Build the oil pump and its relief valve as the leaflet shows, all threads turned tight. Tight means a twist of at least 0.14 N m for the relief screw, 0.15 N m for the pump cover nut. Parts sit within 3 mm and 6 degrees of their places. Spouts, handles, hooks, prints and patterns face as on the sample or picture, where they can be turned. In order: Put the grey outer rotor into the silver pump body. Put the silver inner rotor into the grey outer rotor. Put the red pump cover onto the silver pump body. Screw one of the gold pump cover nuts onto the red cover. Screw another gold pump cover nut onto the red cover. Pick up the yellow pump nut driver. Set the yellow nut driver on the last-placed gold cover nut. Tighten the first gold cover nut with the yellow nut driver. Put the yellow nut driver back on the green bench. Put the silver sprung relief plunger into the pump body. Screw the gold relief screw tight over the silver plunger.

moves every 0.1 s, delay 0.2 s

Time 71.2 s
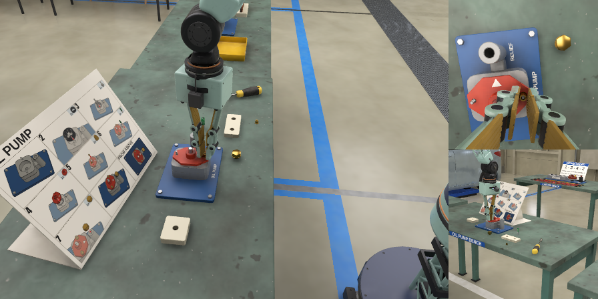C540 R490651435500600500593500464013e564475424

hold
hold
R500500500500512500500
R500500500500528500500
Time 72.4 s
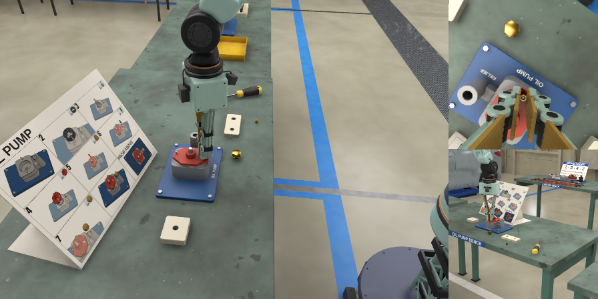C540 R490651435500600500531501405009e564475424

R500500500500539500500
R500500500500539500500
R500500500500539500500
R500500500500539500500
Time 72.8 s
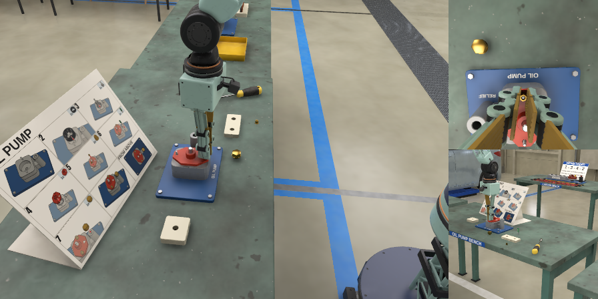C540 R490651435500600500464500407009e564476424

R500500500500539500500
R500500500500539501500
R500500500500539501500
R500500500499538500500
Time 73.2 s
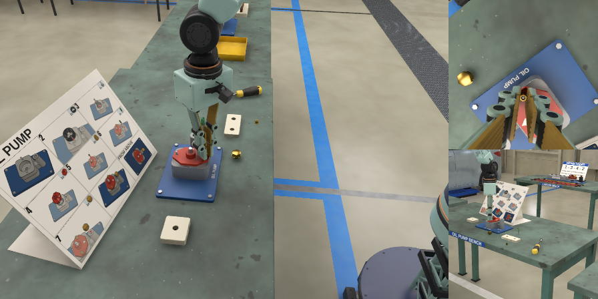C540 R490651435500600500418500443009e563476424

R500500500499538500500
R500500500500539500500
R500500500501539500500
R500500500500539500500
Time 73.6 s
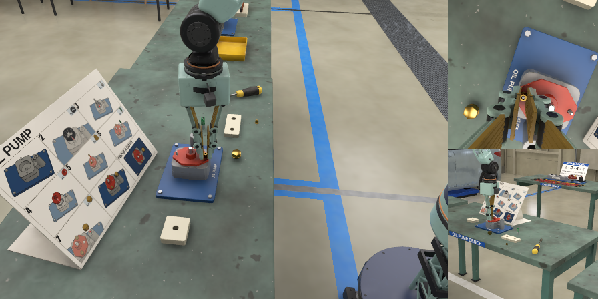C540 R490651435500600499400500500009e564476424

R500500500499538501500
R500500500499539501500
R500500500500539500500
R500500500500538499500
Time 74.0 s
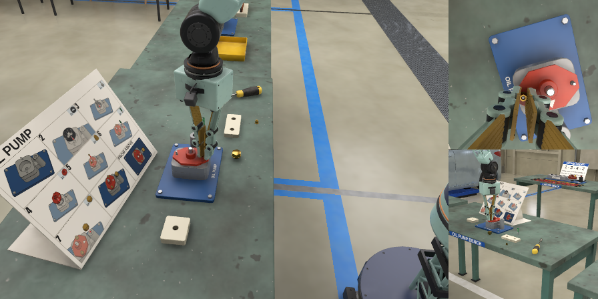C540 R490651435500600500418500557009e564476424

R500500500500527500500
hold
hold
R500500500500500499519
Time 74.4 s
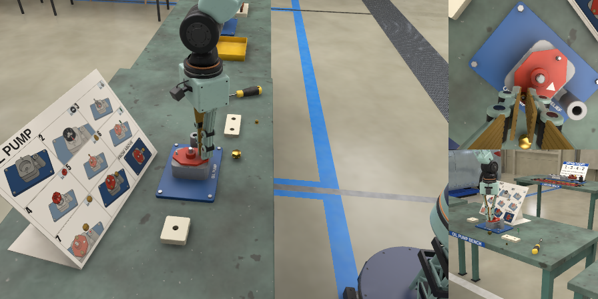C540 R490651435500600500458500591009e563476424

hold
R500500500500500500500
hold
hold
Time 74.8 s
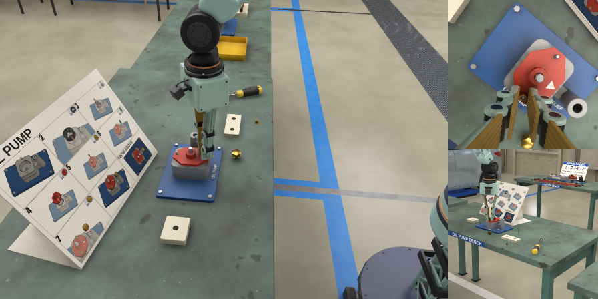C540 R490651435500600500459500591021e563476424

R501494501
R502486503
R509481513500493500500
R517482527500484500500
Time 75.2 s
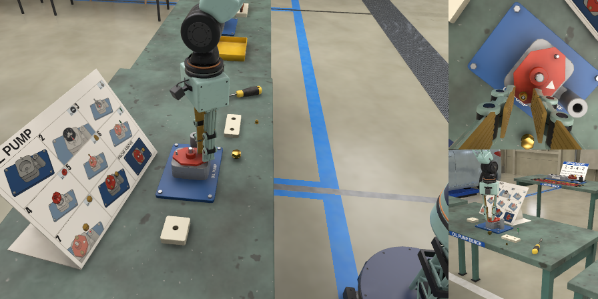C540 R490651435500600500459500591028e564475424

R521488533500475500500
R521496531500469499500
R518502529500467499500
R518504529501466499500
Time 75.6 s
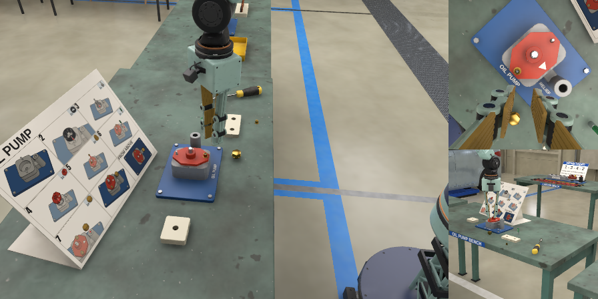C540 R495644443499600500444499583028e571468430

R519504529501466499500
R519506528501466499500
R519506529501466499500
R518506528501466499500
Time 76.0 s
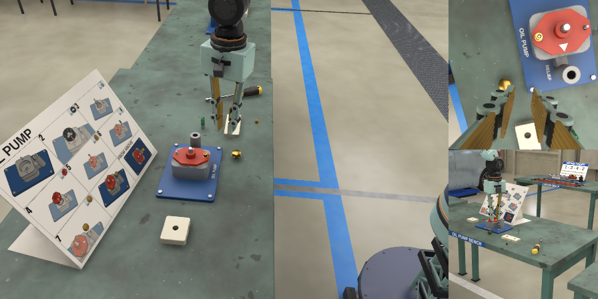C540 R505645457499600500408499539028e575467438

R519506528501466499500
R519506529501466499500
R518505529501466500500
R518506529501466500500
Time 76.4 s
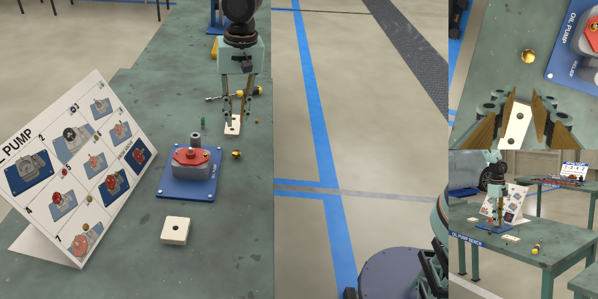C540 R513647470500600500401499487028e578466447

R519506528501466499500
R519507528501466499500
R519507529501466499500
R519509529501470499500
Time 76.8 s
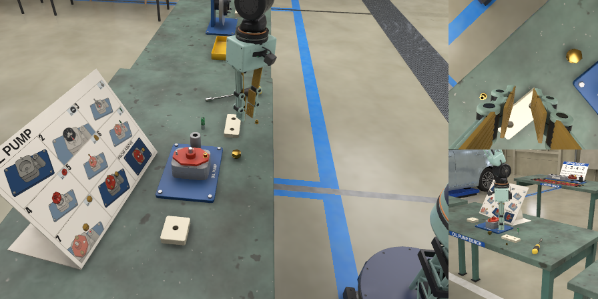C540 R522650483499600499421499439028e581467456

R518512527501476500500
R515513523501484500500
R510512515501492499500
R504509507501498499500
